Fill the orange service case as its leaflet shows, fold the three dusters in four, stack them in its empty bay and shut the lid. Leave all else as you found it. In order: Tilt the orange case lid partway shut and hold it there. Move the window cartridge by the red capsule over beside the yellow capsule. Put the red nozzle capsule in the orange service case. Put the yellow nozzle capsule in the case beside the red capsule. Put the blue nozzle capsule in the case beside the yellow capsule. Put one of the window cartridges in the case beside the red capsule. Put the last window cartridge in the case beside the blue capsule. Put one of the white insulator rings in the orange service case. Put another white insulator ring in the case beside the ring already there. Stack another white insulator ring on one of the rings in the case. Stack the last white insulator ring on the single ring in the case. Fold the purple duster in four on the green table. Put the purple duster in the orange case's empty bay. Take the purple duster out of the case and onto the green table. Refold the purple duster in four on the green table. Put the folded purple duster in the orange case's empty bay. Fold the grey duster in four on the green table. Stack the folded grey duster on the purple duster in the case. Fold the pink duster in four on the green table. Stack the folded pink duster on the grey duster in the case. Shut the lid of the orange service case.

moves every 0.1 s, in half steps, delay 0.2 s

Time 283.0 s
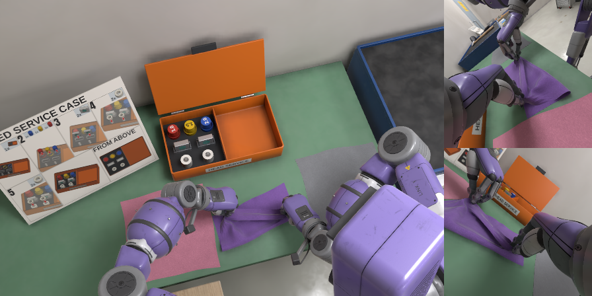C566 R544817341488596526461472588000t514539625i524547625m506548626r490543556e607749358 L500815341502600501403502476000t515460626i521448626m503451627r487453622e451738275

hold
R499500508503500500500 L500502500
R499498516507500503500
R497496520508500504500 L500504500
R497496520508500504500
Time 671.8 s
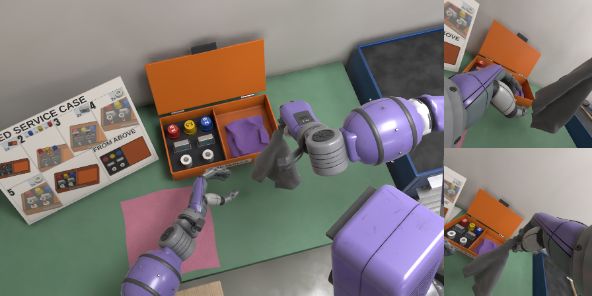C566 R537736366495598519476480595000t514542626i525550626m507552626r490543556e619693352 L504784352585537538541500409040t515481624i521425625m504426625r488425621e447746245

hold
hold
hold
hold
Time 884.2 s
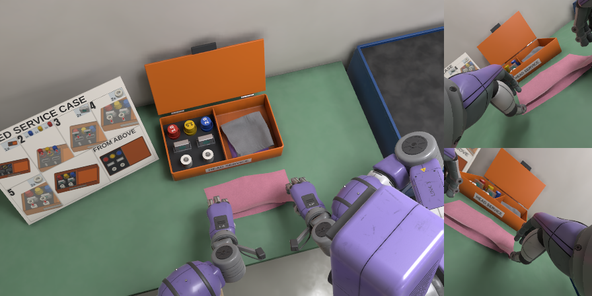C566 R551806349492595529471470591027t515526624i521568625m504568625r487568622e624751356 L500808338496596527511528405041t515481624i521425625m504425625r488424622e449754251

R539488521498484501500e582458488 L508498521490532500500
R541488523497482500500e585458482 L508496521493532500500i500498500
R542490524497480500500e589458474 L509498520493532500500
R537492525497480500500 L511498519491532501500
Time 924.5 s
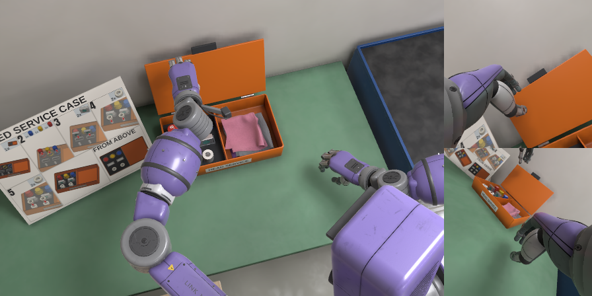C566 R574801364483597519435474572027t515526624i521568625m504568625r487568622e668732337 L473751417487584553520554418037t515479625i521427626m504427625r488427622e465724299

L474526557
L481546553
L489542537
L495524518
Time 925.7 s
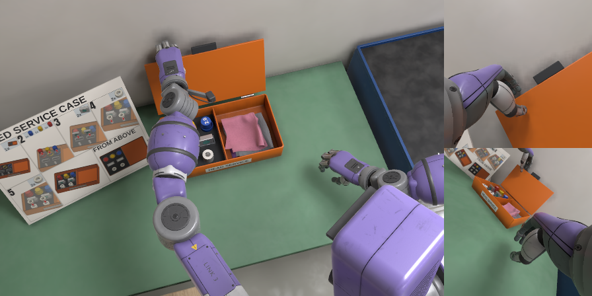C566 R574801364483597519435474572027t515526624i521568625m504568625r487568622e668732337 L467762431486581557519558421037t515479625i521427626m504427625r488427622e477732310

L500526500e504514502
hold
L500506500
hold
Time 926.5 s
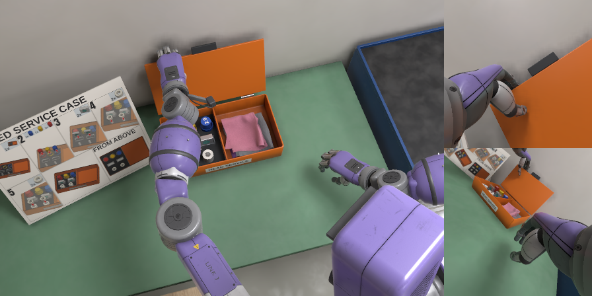C566 R574801364483597519435474572027t515526624i521568625m504568625r487568622e668732337 L467765431486581557519559421032t515476625i521429626m504430625r488429622e477734310

L506492474t500499499i500503499m500499500r500506500
L506492471t500496499i500505499m500500499r500506500
L507492468t501490497i500508498m500501499r500502499
L509492464t501484496i500510498m500505499r500503499
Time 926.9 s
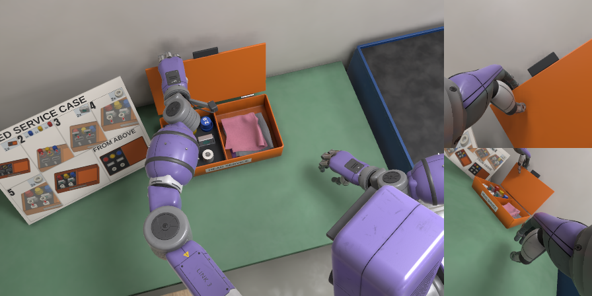C566 R574801364483597519435474572027t515526624i521568625m504568625r487568622e668732337 L468764426486581557519559421025t515472624i521432625m504431625r487434622e471734305

L511494460t501487496r500503499
L510496456500500500500t500492498i500506499m500504500r500501500
L511498453t500497499r500501500e468498461
L513500452t500500501i500502500e470498460
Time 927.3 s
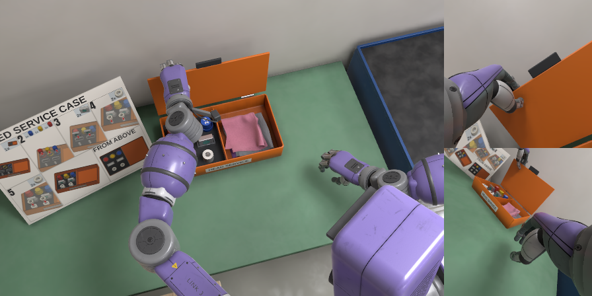C566 R574801364483597519435474572027t515526624i521568625m504568625r487568622e668732337 L470763417486581557519559421006t516460621i521440624m504436624r487437621e464735297

L515502448500500500500t500503501i500501500e471502459
L520510449t500503501r500499500e476510463
L525512453503500500500t500503501i500499500e482514468
L536520457t499505502i500497501m500499501r500498500e487520475
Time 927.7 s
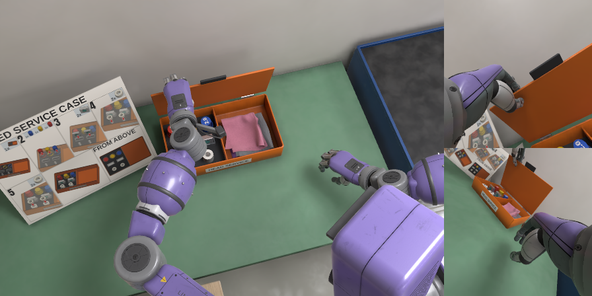C566 R574801364483597519435474572027t515526624i521568625m504568625r487568622e668732337 L474763406486581557519559422008t516462622i521441624m504437624r487437621e458735289

L539522462503500500500t499509502i500495501m500498501r500498501e492522481
L530518476m500498501e496516491
L511504492e498504497
Li500499500
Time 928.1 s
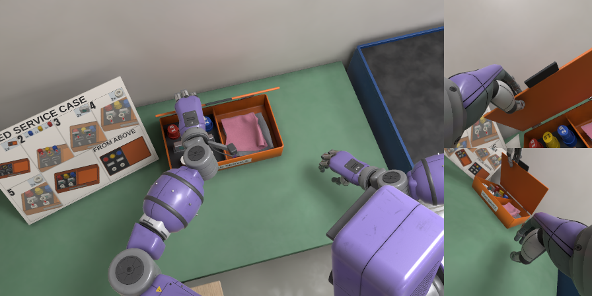C566 R574801364483597519435474572027t515526624i521568625m504568625r487568622e668732337 L480767399485579559519561423019t515471624i521436625m504436625r487435622e456740285

L498502501500500500500t501500500
L498500501
hold
L504502499
L524512488503500500500t500499500
L546522475506500501500
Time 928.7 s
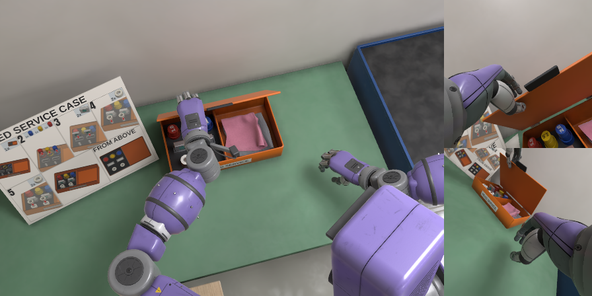C566 R574801364483597519435474572027t515526624i521568625m504568625r487568622e668732337 L481767399485579559519561423022t515473625i521436625m504435625r487434622e456740285

L557528470508500501500
L560530470510500503500t500498500
L554532472510500503500e511532502
L550534470510500503500e512530499
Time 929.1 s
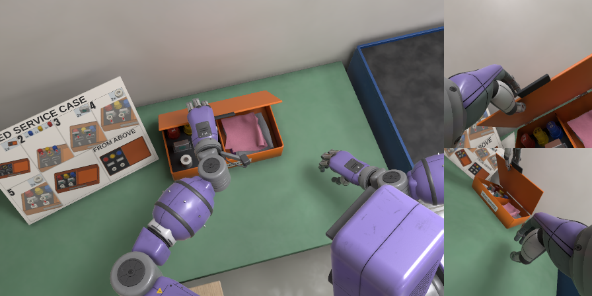C566 R574801364483597519435474572027t515526624i521568625m504568625r487568622e668732337 L491772393484576563518565427022t515473625i521436625m504435625r487434622e457747284

L541534468508500501500t501497499
L533536467508500501500
L521536468510500503500
L516536467512500504500
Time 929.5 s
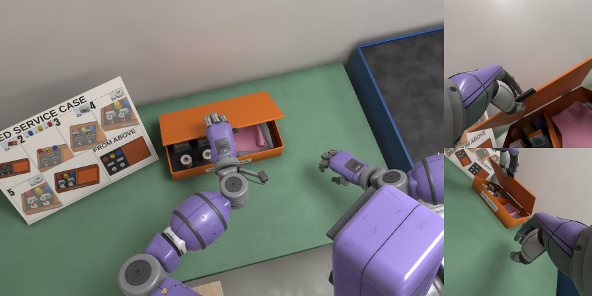C566 R574801364483597519435474572027t515526624i521568625m504568625r487568622e668732337 L500779386483571568517570431021t515471624i521436625m504435625r487434622e459754283

L510538469515500504500
L508542470515500504500e505532479
L505542477512500504500
L505538482508500501500
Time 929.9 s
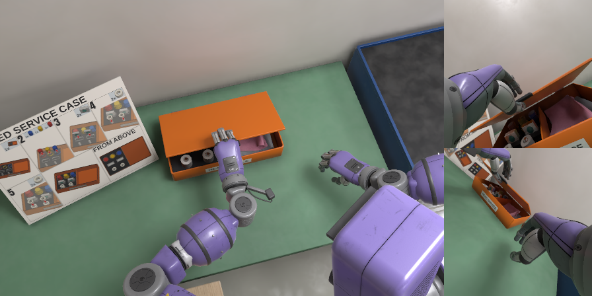C566 R574801364483597519435474572027t515526624i521568625m504568625r487568622e668732337 L502786381482564574516576437020t515471624i521436625m504435625r487434622e460761279

L503524490504500502500t500499500
hold
hold
hold
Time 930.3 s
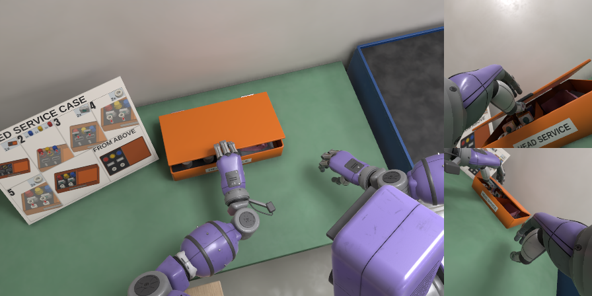C566 R574801364483597519435474572027t515526624i521568625m504568625r487568622e668732337 L503792378480560578514580442021t515471624i521436625m504435625r487434622e461765277

L499512496502500499500
L501526492504500499500
L501534492506500501500t499498500
L501530494
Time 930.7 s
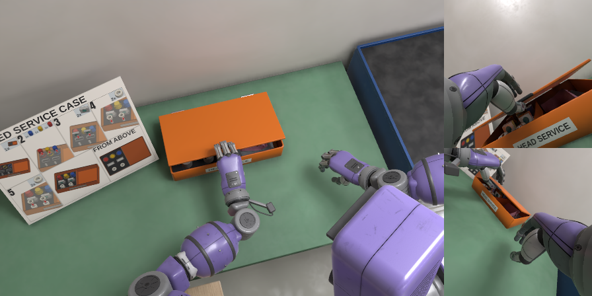C566 R574801364483597519435474572027t515526624i521568625m504568625r487568622e668732337 L503795377481559578514581443021t515471624i521436625m504435625r487434622e462766276

L500528497
L502522499
L502518499e502502503
L500514500
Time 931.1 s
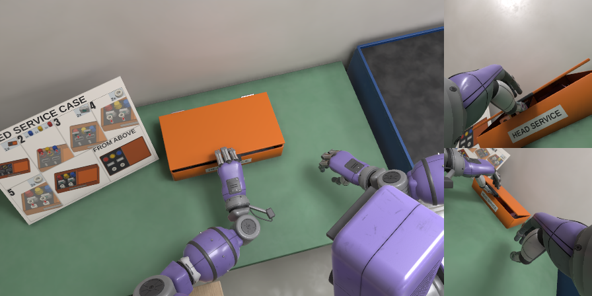C566 R574801364483597519435474572027t515526624i521568625m504568625r487568622e668732337 L504801376480558579514582444020t515471625i521436625m504435625r487434622e464770275

L498510501
L500510500t500498499
L500508500
L500506500
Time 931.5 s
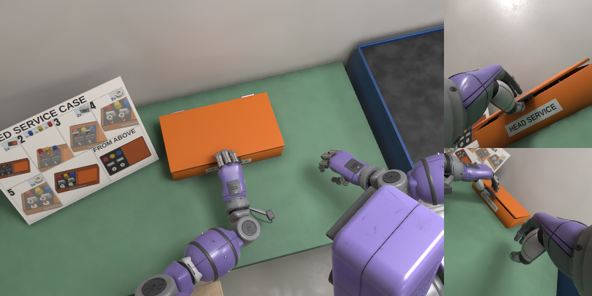C566 R574801364483597519435474572027t515526624i521568625m504568625r487568622e668732337 L504803376480558579514582444021t515472625i521436625m504435625r487434622e464770276

L500506500
L500506500
hold
Lt500501500
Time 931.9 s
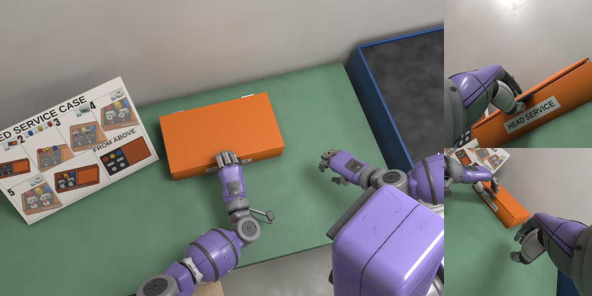C566 R574801364483597519435474572027t515526624i521568625m504568625r487568622e668732337 L504805376480558579514582444020t515470624i521436625m504435625r487434622e465771276

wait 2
L499502498
L499504498
L499506498
L502506499
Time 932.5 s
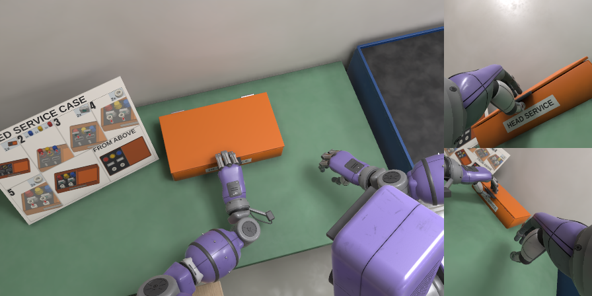C566 R574801364483597519435474572027t515526624i521568625m504568625r487568622e668732337 L503805376480558579514582444020t515471624i521436625m504435625r487434622e465771276

hold
hold
hold
L503502493t500506500i500494500m500494500r500494500
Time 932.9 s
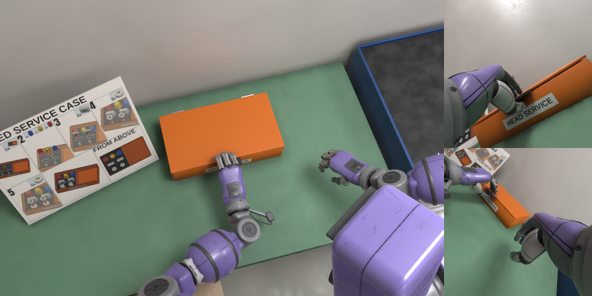C566 R574801364483597519435474572027t515526624i521568625m504568625r487568622e668732337 L504806376480558579514582444021t515471624i521435625m504435625r487434622e465771276

L502502486t500507500i500493500
L505502477m500495500
L506500471i500498500
L509498467
L510496466e491496484
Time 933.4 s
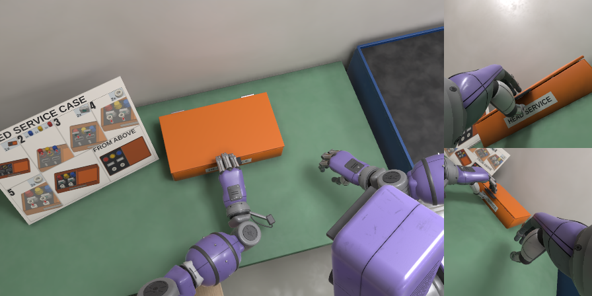C566 R574801364483597519435474572027t515526624i521568625m504568625r487568622e668732337 L505806371480558579514582444033t514478624i521429625m504429625r487429622e464772273

L509492464501500502500e491494487
L506490471
L505494482
hold
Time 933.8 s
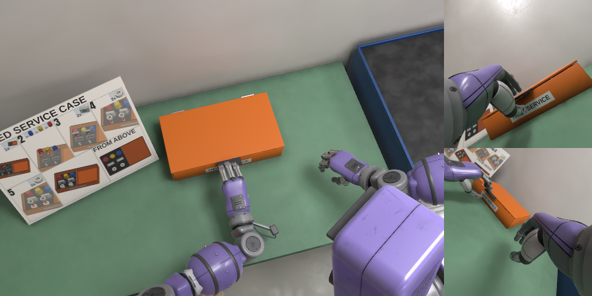C566 R574801364483597519435474572027t515526624i521568625m504568625r487568622e668732337 L506805365480557580513582445034t514478624i521429625m504429625r487429622e462771270

L500500500
hold
Rt500497500i500503500m500504500r500504500 L500498500t501503500i500497500m500497500r500496500
R501496502t500491500i500509500m500509500r500509500 L500488493497500500500t501509500i500491500m500491500r500491500
R501494504t500486500i500514500m500514500r500513500 L500478486496500498500t500514500i500486500m500486500r500487500
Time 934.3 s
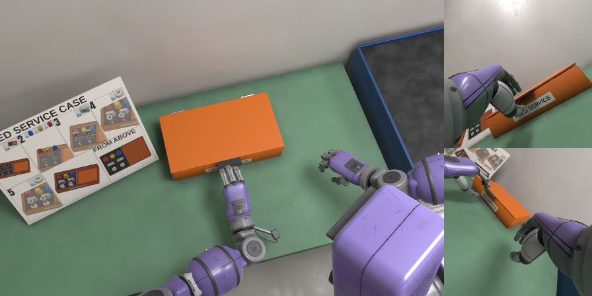C566 R574801364483597519435474572027t515526624i521568625m504568625r487568622e668732337 L507804363480557580513582444034t514478624i521429625m504429625r487428622e462771269

R499492506t500483500i500517500m500517500r500517500 L499472481496500498500t500517500i500483500m500483500r500485500
R499494506t500482500i500517500m500517500r500517500 L497472482494500499500t500518500i500483500m500482500r500483500
R501492504t500482500i500518500m500518500r500518500 L497470485494500499500t500516501i500483500m500482500r500482499
R502492506t501484500i500514500m500517500r500518500 L496470488494500499500t500516499i500488500m500484500r500484499
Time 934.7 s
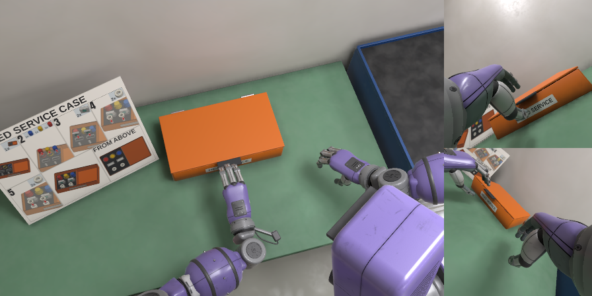C566 R574800365483597519435474572059t515510624i521584625m504585625r487585622e669731337 L506800360481560578514580442066t515494624i521412625m504412626r487413622e459769267

R502492506t501486499i500510500m500514500r500511500 L496470491493500497500i500493499r500489499
R499492506i500507499r500508500 L494468492493500497500i500496499r500495500e485476496
R499492506m500503500 L494466492494500499500e484474499
R499492506 L494468492494500499500
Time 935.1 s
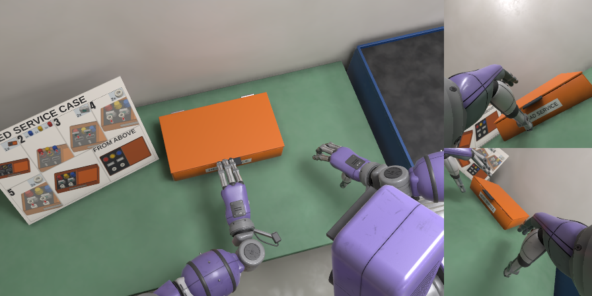C566 R574798366483597519435474572096t515489623i521604625m504606625r487605622e669730336 L505793357482564575516577438096t515512623i521397625m504394626r487393621e457765265

R502492506 L495468493493500497500
R501492504 L494466495493500497500
R501494504 L494468495494500499500
R501494504 L494470495494500499500
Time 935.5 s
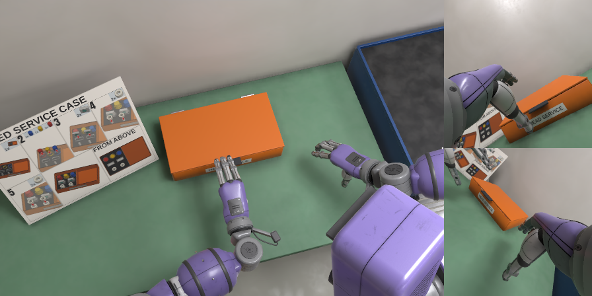C566 R574796367483597519435474572096t516488623i521606624m504606625r487607622e669730336 L504786356482568572516574435096t515512623i521394624m504394626r487393622e454760264

L496480498
hold
R500500500
L500500500
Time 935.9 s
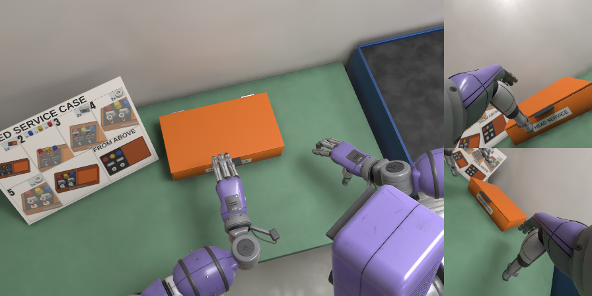C566 R574795368483597519435474572096t516488623i521606624m504606625r487607622e670730336 L504782355483569570517572433096t515512623i521394624m504394626r487393622e453757264

hold
hold
hold
hold
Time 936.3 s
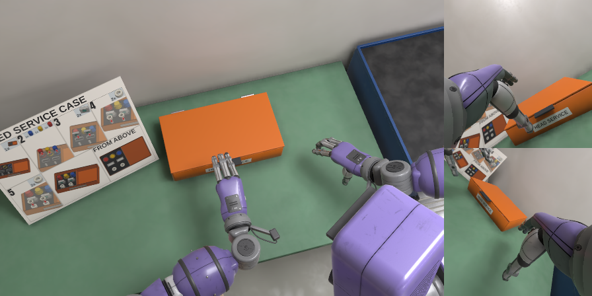C566 R574795368483597519435474572096t516488623i521606624m504606625r487607622e670729336 L504782355483569570517572433096t515512623i521394624m504394626r487393622e453758264

hold
hold
hold
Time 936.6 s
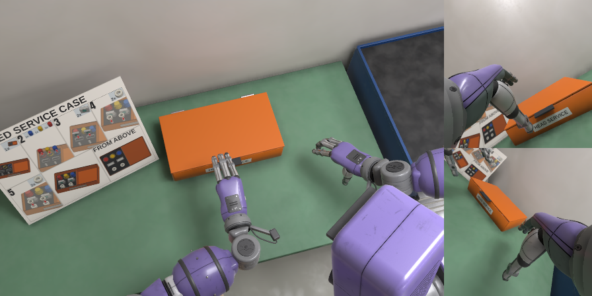C566 R574795368483597519435474572096t516488623i521606624m504606625r487607622e670729336 L504782355483569570517572433096t515512623i521394624m504394626r487393622e453758264

hold
hold
hold
hold
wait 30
done
